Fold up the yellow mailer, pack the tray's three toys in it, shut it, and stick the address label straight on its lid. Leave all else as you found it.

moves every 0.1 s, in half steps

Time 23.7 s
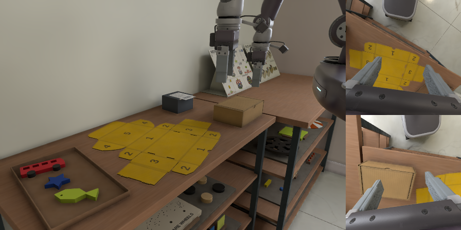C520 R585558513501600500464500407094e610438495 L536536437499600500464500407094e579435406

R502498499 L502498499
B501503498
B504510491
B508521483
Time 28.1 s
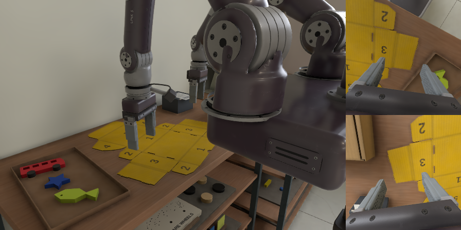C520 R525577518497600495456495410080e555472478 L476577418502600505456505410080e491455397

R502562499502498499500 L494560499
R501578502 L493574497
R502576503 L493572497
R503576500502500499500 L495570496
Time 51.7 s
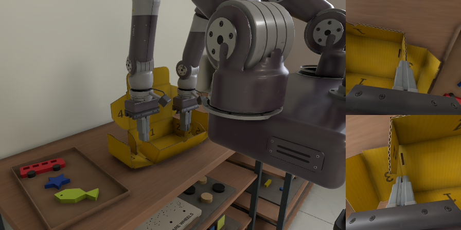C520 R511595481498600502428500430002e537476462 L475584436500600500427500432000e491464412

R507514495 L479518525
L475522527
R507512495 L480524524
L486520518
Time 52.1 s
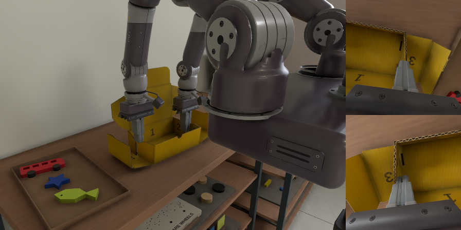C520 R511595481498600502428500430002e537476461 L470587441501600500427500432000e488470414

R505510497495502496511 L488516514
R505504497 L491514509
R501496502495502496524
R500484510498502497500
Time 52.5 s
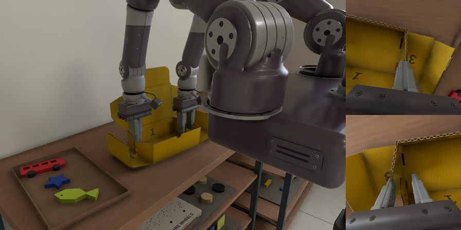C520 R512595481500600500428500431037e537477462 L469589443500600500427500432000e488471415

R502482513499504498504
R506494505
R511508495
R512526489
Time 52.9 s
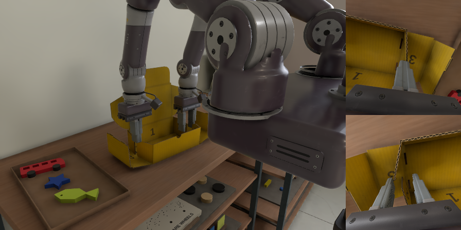C520 R513595482500600500427500432042e538476463 L469589443500600500427500432000e488471415

R507538490500500500471
R500534490
R496520491
R495508493
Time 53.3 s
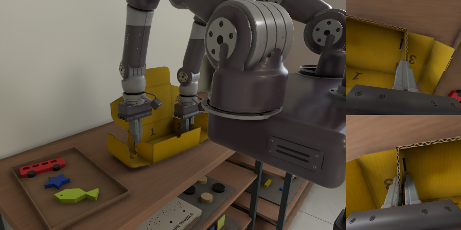C520 R513601480500600499427500432013e536481463 L469589443500600500427500432000e488471415

hold
hold
R502500499500500500487
hold
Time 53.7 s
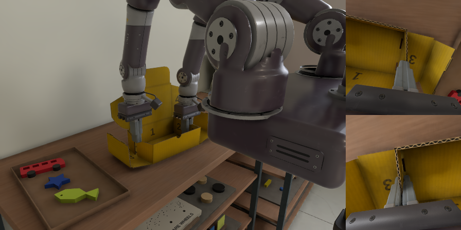C520 R513602480500600500427500432006e536481463 L469589443500600500427500432000e488471415

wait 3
R500504500
R500508500
R500510500
hold
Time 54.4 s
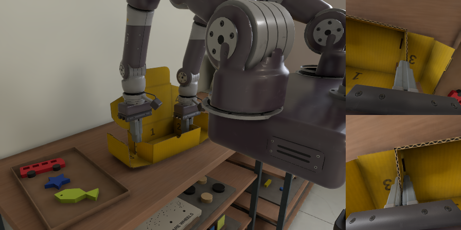C520 R513602480500600500427500432006e535482463 L469589443500600500427500432000e488471415

hold
L504470502
L504436502500500497510
L493430493509500489509
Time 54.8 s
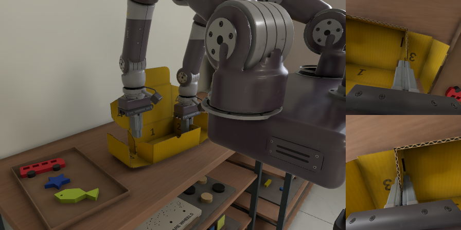C520 R513602480500600500427500432006e536481463 L469584443500600500427500432000e489466413

L479446481516502481518
L462472468521504478500
L452490460520504476532
L450500457520504476500
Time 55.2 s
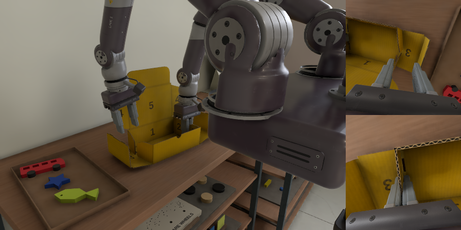C520 R513602480500600500427500432006e535481463 L462575437516598514427521435048e480462402

L455502461519504479500
L473514475512502486500
L491530491
L505558504
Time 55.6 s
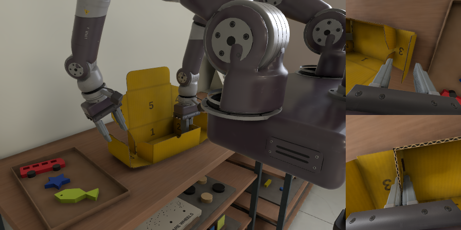C520 R513602480500600500427500432006e536481463 L455579431527594523429535439048e471468396

L514584510
L516596508
L516590508500500500500
L522554517507500493500
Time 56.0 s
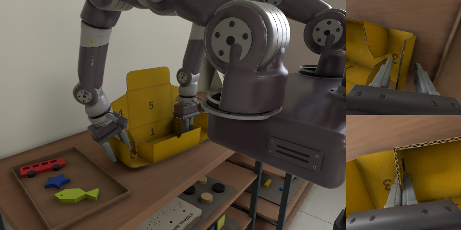C520 R513602480500600500427500432006e535481462 L458597433527594522429535439048e468483401

L532514524514500485504
L528482522517498483500
L523468518516498481514
L521454519518500480500
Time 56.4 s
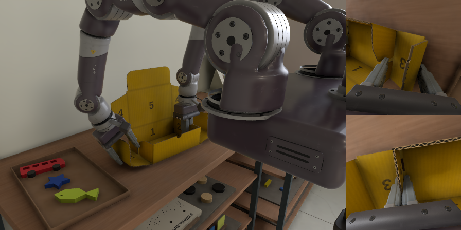C520 R513602480500600500427500432006e535481463 L463596437538587532435549443066e467485400

L526446523518500480516
L531446527514500482500
L535450529511500485504
L535458529511500487500
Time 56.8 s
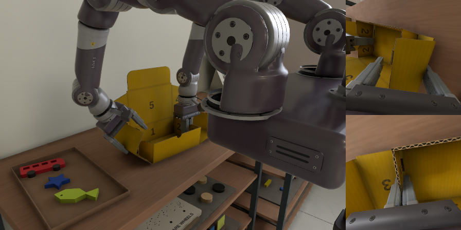C520 R513602480500600500427500432006e536481463 L467587442547579540441562448087e468481399

L534466527509500489500
L534476527509500489500
L531482527509500489500
L520490518507500493500
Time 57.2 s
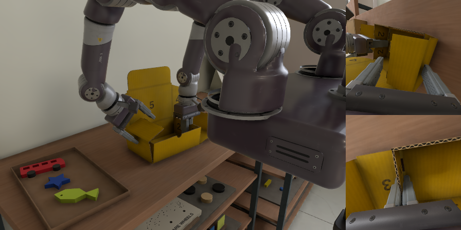C520 R513602480500600499427499432006e536481463 L475580448553571546447571453087e470479401

L509496506
hold
hold
L497510495500500497500
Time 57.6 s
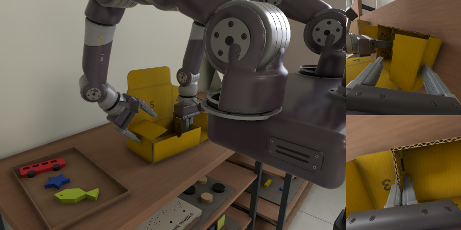C520 R513602480500600499427500432006e536481463 L476579449554570547447572454087e470479401

L491520491502498499468
L493520493493498510500
L499512498481500521500
L504510502473502527500
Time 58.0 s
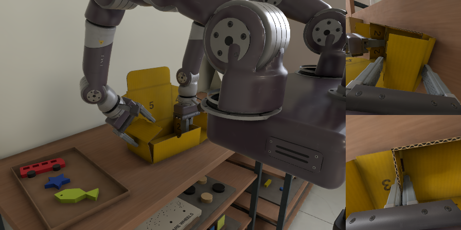C520 R513602480500600500427500432006e535481463 L474583447549576543443565450087e471479402

L506512501471502528500
L507514495469504525500
L507514493468506520490
L503514488469506515490
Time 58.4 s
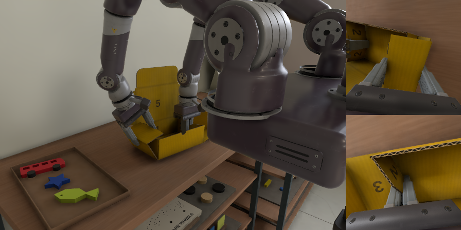C520 R513602480499600499427499432007e536482463 L475587447534591523433541438068e479475408

L501514484474506511490
L496512483483506507490
L493510483
L492508481491506504500
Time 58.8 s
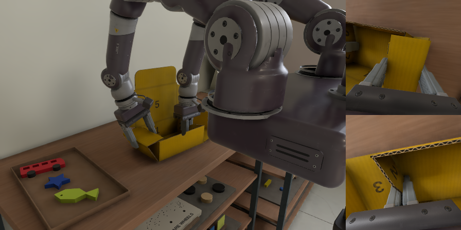C520 R513602480500600500427500432007e535482462 L474589445531594514431533435068e480476411

R503504500 L492506481489506508500
L494506485480506517500
L495508486474506526500
L496512488469506532500
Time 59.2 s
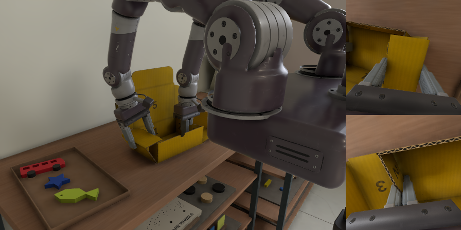C520 R513602480500600500427501432006e535482462 L473589444526596507429523434069e482475412

L496516488470506534500
L497516490479504525500
hold
hold
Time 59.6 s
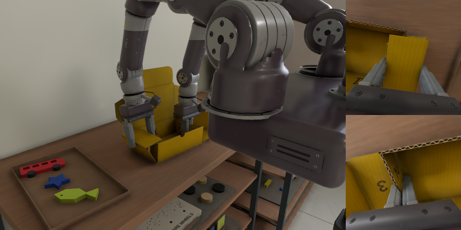C520 R513602480500600500427500432006e535482462 L473590444513599494427506432069e487475416

hold
L506506505508500514519
L513500515518498519500
L512492513523498505500
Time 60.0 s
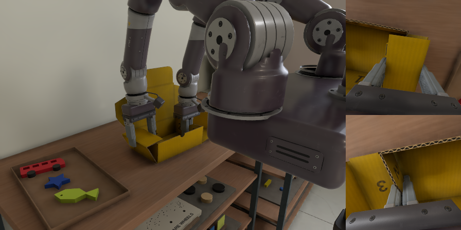C520 R513602480501600500427501432006e535482462 L474590445507600500427505432069e489473416

L506486505524498485500
L499484498525498477500
Re501508502 L496482498527498473500e457494467
L498484497526500471500
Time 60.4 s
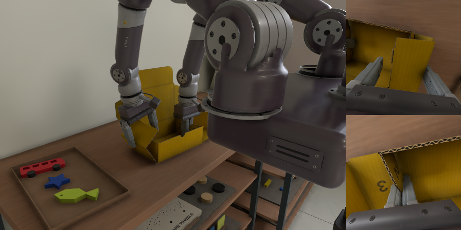C520 R513602480500600500427500432006e536482462 L474587445521596518430528434088e483471410

L497484500526500471500
L498486497526500474500
L498488497523500477500
L499492498514500485500
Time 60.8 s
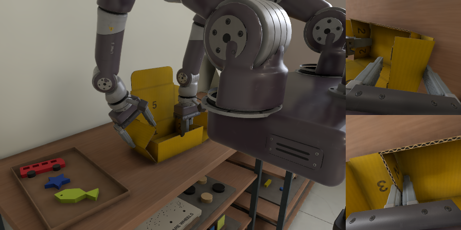C520 R513602480500600500427500432006e536482462 L473584445538585535438552442088e475474403

hold
hold
hold
hold
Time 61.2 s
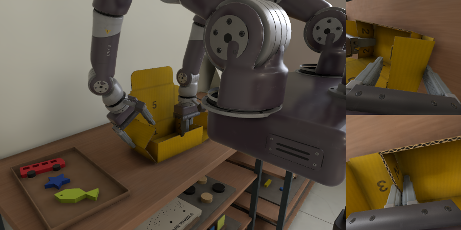C520 R513602480500600500427500432006e536482462 L473584445540584537439555443088e474474402

hold
L504498499
hold
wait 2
R504508499 L503494505509500491500
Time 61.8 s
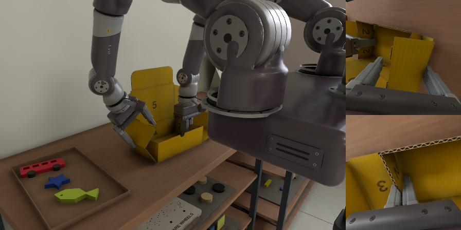C520 R513602480500600500427500432006e536482462 L473583445540584537439555443088e474474403

R507508503 L507488510518498480497
R507510503 L509486513519498479500
R507510503 L512486513517500483500
L514494512513500488500
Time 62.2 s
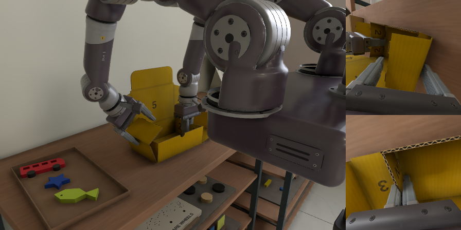C520 R513602480500600500427500432006e536482463 L475581447550573547447569450085e470478400

L513504511509500491470
L509508506504500495500
L504506502
hold
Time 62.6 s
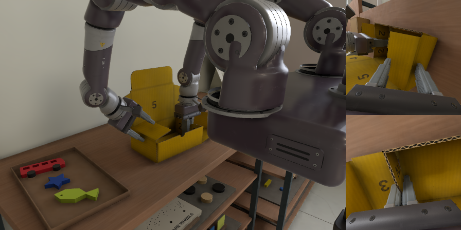C520 R513602481500600500427500432006e536482463 L476582448553569550450573453055e469481401

hold
hold
L504502502491500511500
L505506504479500522500
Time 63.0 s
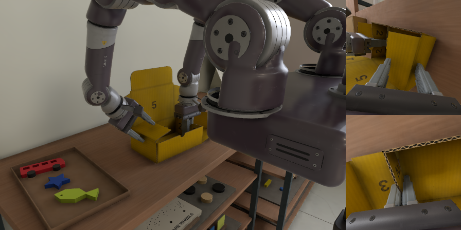C520 R513602481500600500427500432006e536482463 L476583448549574547446568450055e470480401

L505510504473502527500
L507512503470502526497
L508514497467502523500
L504516492467504519493
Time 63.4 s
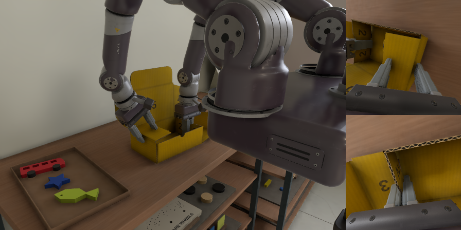C520 R514602481500600500427500432006e536482463 L477586448536589527436545438046e478474407

L502518489469506515500
L501518487472504513488
L496514488483502507500
L495512489493502505490
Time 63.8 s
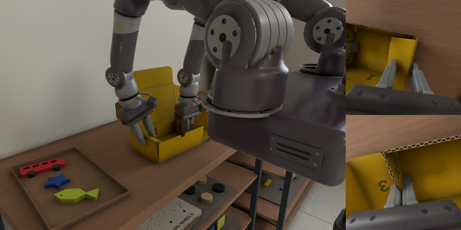C520 R514602481500600500427500432006e536482463 L477589445530595512432530433024e482475412

L493506490497500502486
L495504493495500503490
L495504493489502513490
L495506493481502521492
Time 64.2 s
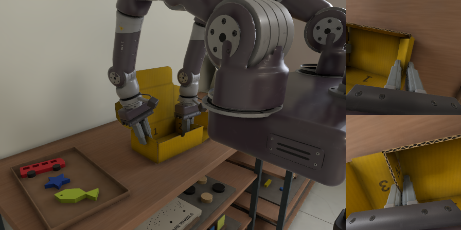C520 R514602481500600500427500432006e536482463 L476590444524597506430521432015e483475413

L497508495479502525492
L498510497479502525493
R503510498 L499510498486502515494
L500508500496502505494
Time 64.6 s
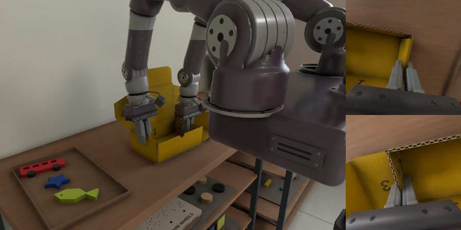C520 R514602481500600500427500432006e536482463 L475590444510599493427503431011e489475417

L500508500500502500494
L500508500500500500495
hold
hold
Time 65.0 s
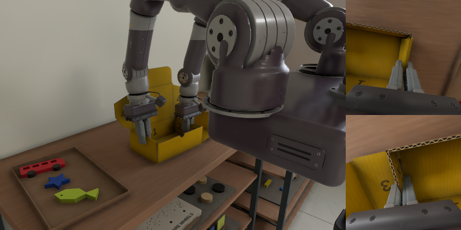C520 R514602481500600500427500432006e536482463 L475590444510599493427502431011e489475418

hold
hold
hold
hold
